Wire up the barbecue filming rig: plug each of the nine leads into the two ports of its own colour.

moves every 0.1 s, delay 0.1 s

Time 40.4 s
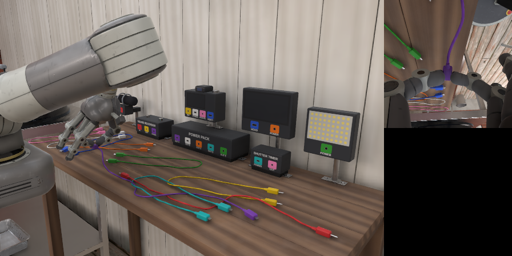C514 R422577493469593518433492426008t500483659i530594676m500514660r470595676e476502388

R484532513e510512528
R495524504
R500515500
R501508500
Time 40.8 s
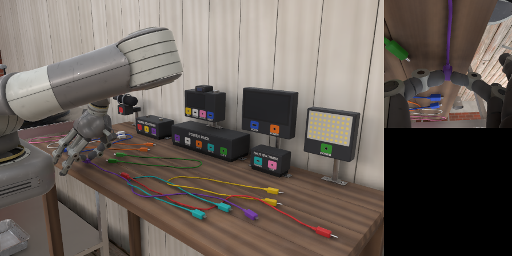C514 R414591500468593517435492425008t500483659i530594676m500514660r470595676e482506402

R500503500500500500500t500514491m500480488r500499501
Rt500510493i500498501m500485492r500497501
Rt500511493i500499501m500483491r500498501
R501501500t500512492m500481489r500500501
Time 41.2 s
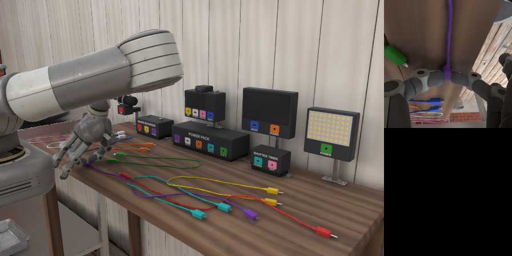C514 R414593500468593518435492425008t500483659i530594676m500514661r470594676e482506403

Rt500508495m500487493r500501500
Rt500502499m500496498
Rt500499500i500500499m500501500
Rt500497500m500502500
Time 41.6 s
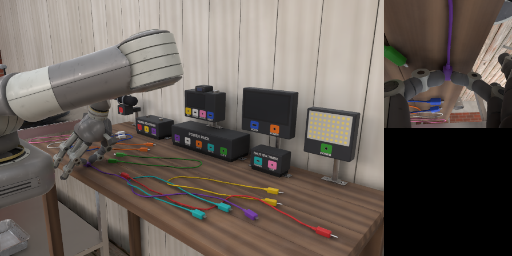C514 R414593500468593518435492425008t500483658i530593677m500514661r470593677e482506402

Rt500495500m500504499
Rt500494500i500505498m500506500r500504498
Ri500514493r500517491
Ri500522488m500503500r500517491
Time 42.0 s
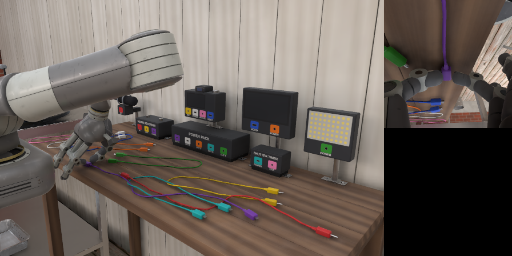C514 R414593500468593518435492425015t500479658i530594676m500518661r470594677e482507402

Rr500516490
Ri500514490r500516489
R500498500i500511491r500513490
R500491500i500509493r500510492
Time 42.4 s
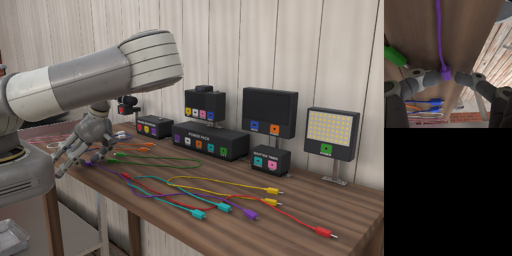C514 R414593500468593518435492425021t500477658i530615664m500521661r470615665e482507402

R501484499
R505480496t500501500r500503497
R507482494r500505496
R504490496
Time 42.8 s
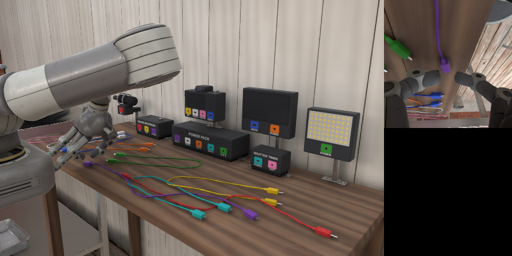C514 R415587499469593518435492425021t500476658i530625657m500521661r470621660e480504400

hold
Rr500501499
hold
R502497499500501500500
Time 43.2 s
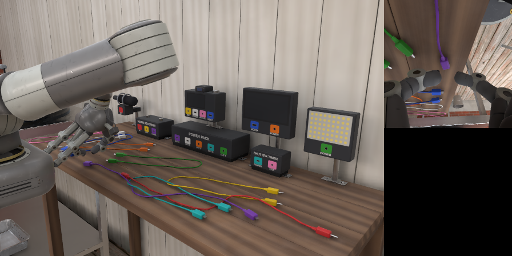C514 R416584498468593518435492425020t500477658i530624657m500521661r470625657e479503397

R509490496500505500500e496499485
R518483491500512500500e491498470
R532483484500521500500e483496452
R544485479500529500500e474496442
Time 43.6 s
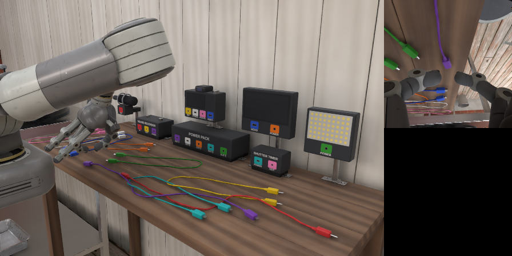C514 R421580496470593521428492431020t500477658i530624657m500521661r470625657e477502391

R549488476500532500500e469496442
R549491476500532500500e468496450
R549494477500532500500e468495458
R549497477500533500500e469495467
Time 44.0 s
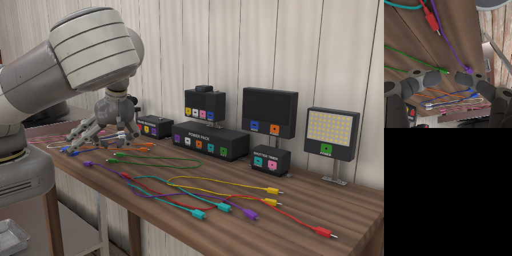C514 R442574486483593533404492471020t500477658i530624657m500521661r470625657e464501366

R550499476499533499500e471493472
R550499476499532499500e475492480
R551499477500532499500e478491484
R551500477500533499500e482490489
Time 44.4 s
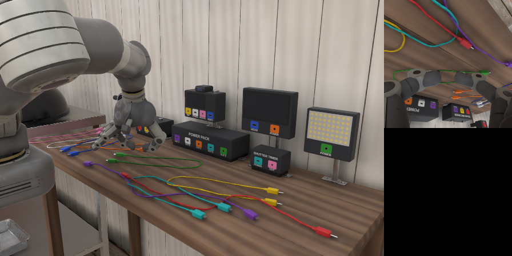C514 R464573475500593537403492522020t500477658i530624657m500521661r470625657e451499352

R550500476499533500500e487489495
R550500477499533500500e491488499
R551500477499533499500e495487503
R550500477500533499500e499488506
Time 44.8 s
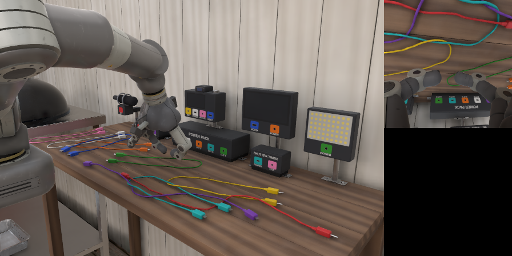C514 R487573464518593532426491567020t500477658i530624657m500521661r470625657e445494349

R550500477500532499500e503489509
R551501477499532499500e508490513
R551502477499533499500e512491516
R550503477499533499500e515493519
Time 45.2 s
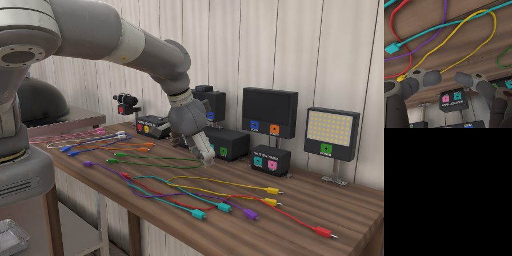C514 R507574454530593521462491592020t500477658i530624657m500521661r470625657e446490353

R550505477499533499500e518496521
R550507478499532499500e521499523
R550509478499532499500e524503524
R544513481499528499500
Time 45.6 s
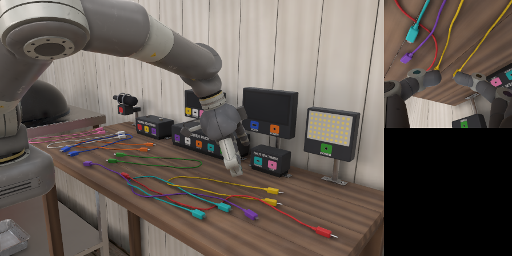C514 R533576441536593501518492598020t500477658i530624657m500521661r470625657e453489361

R525519490500515499500
R508520498500505499500
R500512501
hold
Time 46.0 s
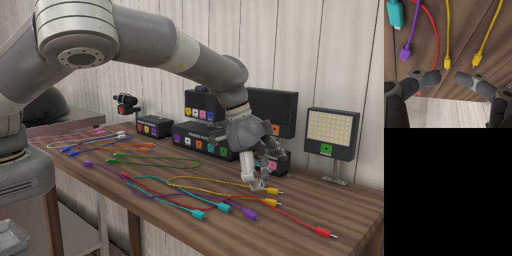C514 R545583435535593491544492589020t500477658i530624657m500521661r470625657e461493367

hold
hold
hold
hold
R500500501
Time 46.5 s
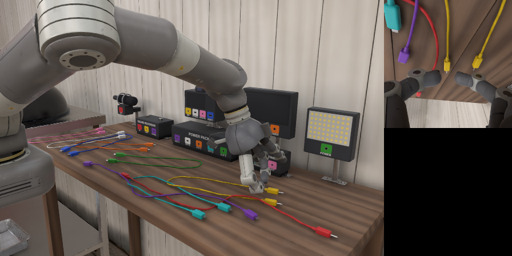C514 R545584435536593491544492589020t500477658i530624657m500521661r470625657e461493367

hold
hold
hold
R510500496
R519502493e506508502
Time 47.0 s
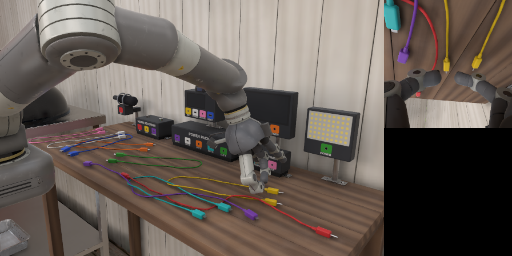C514 R545584435536593491544492590020t500477658i530624657m500521661r470625657e461493367

R520507493500499500500e507511502
R516512494e506510502
R508515497e506511501
R502516499e505510500
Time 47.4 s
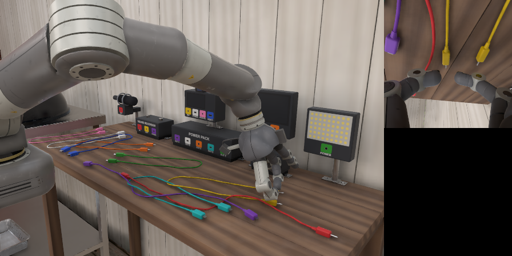C514 R553588433536593491543492590020t500477658i530624657m500521661r470625657e464497368

R500514499e504509500
R498510501500500500500
R493504504
R487501506
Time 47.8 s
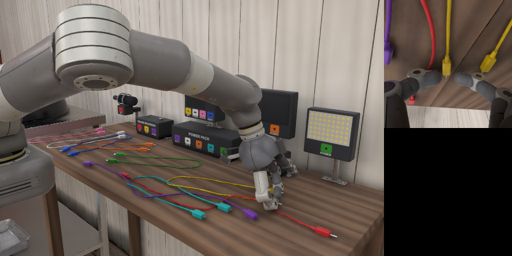C514 R553594433535593491543492590020t500477658i530624657m500521661r470625657e466501368

R484500507
R484500507
R484500508
R485500507e498499498
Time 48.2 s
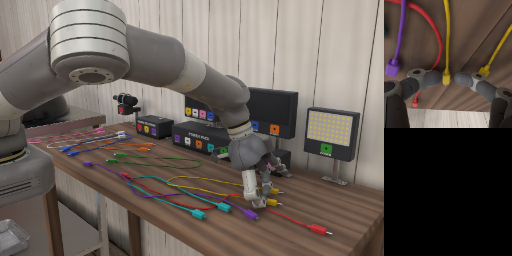C514 R546594436536593491543492590020t500477658i530624657m500521661r470625657e464498368

R491499504
R497500501
hold
hold
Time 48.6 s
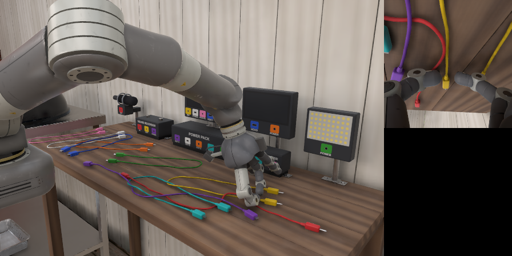C514 R543594437536593491543492590020t500477658i530624657m500521661r470625657e464498367

R503500499500507500500
R507500497500513500500
R508500497500509500500
R507501497
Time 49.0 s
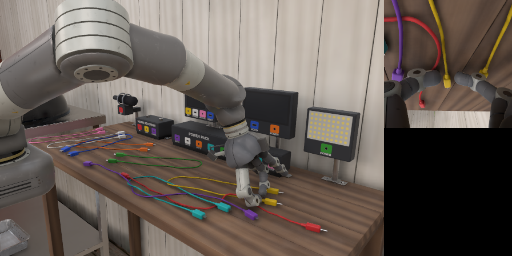C514 R545594437534593487553492584020t500477658i530624657m500521661r470625657e465498369

R504501498
hold
hold
hold
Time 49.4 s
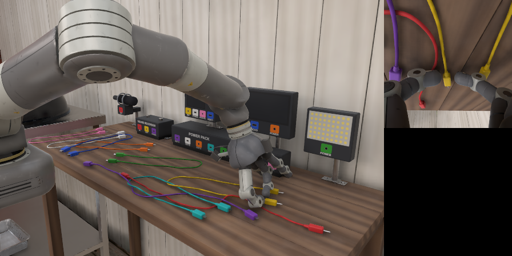C514 R546594436534593487554492584020t500477658i530624657m500521661r470625657e466498370

hold
R501500499t500505500m500494500
hold
Rt500505500
R500499500t500504500m500494500
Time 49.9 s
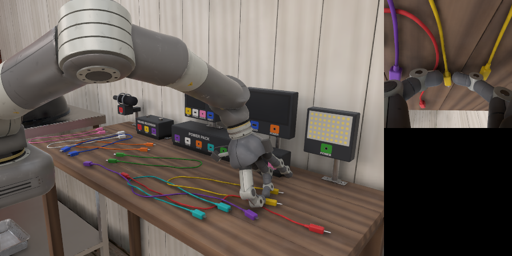C514 R546594436534593487554492584012t500481658i530624657m500516661r470625657e466498370

R500495500t500503500m500494500
R500490500t500504499m500494499
R500481500t500500499m500498499e496493499
R500476500t500506496i500498502m500490494r500497503
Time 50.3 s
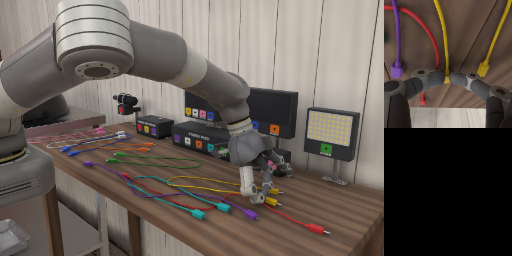C514 R546591436534593487554492584005t500483659i530624657m500512661r470625657e465497370

R500484500t500511493i500494505m500482488r500493506
Rt500515491i500493506m500476484r500493506
Ri500492506r500492506
Rt500516490i500492506m500476484r500492506
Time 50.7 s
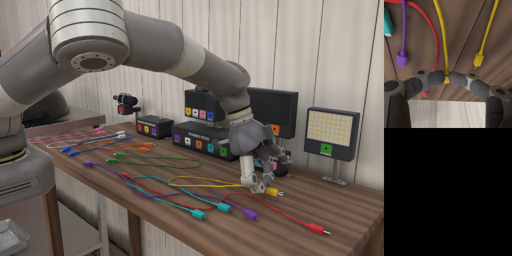C514 R546585436534593487554492584005t500483659i530619662m500511661r470619662e464494370

Ri500492506r500492506
Rt500517489i500492505r500492505
Ri500492505r500492505
Rt500517488i500492505r500493505
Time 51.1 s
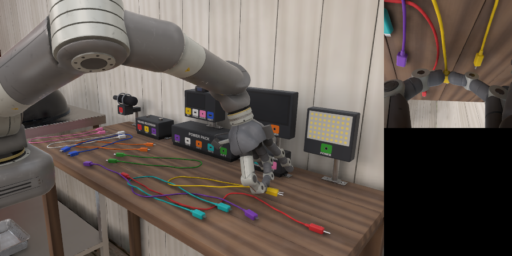C514 R546585436534593487554492584004t500482660i530609669m500510660r470609669e464494370

Ri500492505m500478486r500492504
R499498501t500519485i500493504m500485493r500495502
R496488503t500516489i500496502m500488496r500500499
R491476506i500499500m500489497r500498501
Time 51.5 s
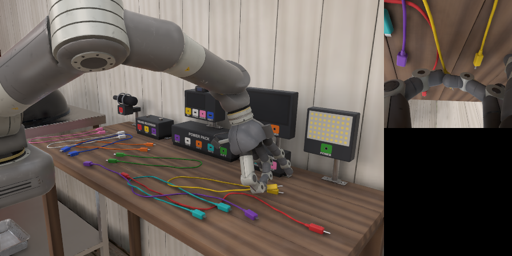C514 R546585436534593487554492584000t500483661i530600674m500502653r470600674e464494370

R478468513500497500500e488480500
R466465521500493500500t500517488i500499500m500487495e485478498
R460464525500487500500e482478496
R458464526500481501500t500518488i500498501m500486494r500499500e480481492
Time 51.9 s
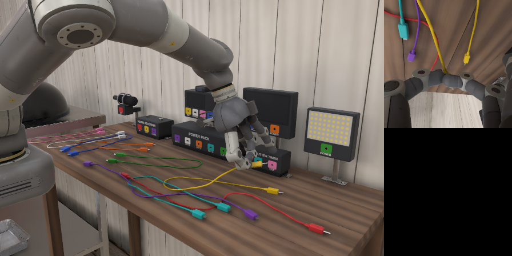C514 R535570443536593490547491588000t500483661i530599675m500502654r470599675e458485370

R458465526499474501500t500519487i500498501m500485493r500499500e479486488
R459466526500470501500i500498501r500498501e479490486
R459466526500468501500t500519487i500498501m500484491r500498501e481495485
R459465527500467501500i500498501r500498501e486499486
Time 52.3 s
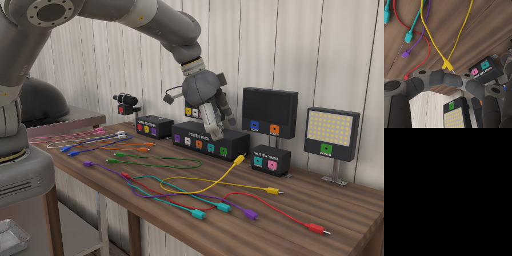C514 R517555455537593504508492599000t500484661i530597675m500502656r470597675e449478365

R457468528500466501500e491503488
R458474527500466501500m500483490r500499500e496506490
R473487517500478501500i500499500r500499500
R492497506
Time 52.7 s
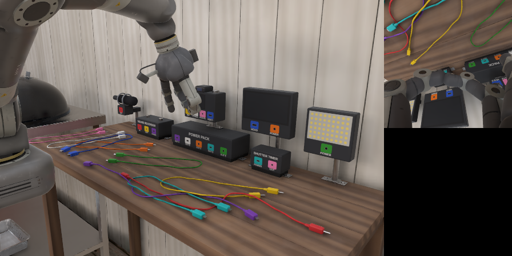C514 R498542467531593520460493592000t500485661i530595676m500502656r470595676e444479360

R500500501501499501500t500516489i500495502m500486493r500494502
Rt500512491i500491504m500491496r500491503
R500500500500500500500t500509493m500496499r500492503
Rt500506494i500501500m500499500r500501500
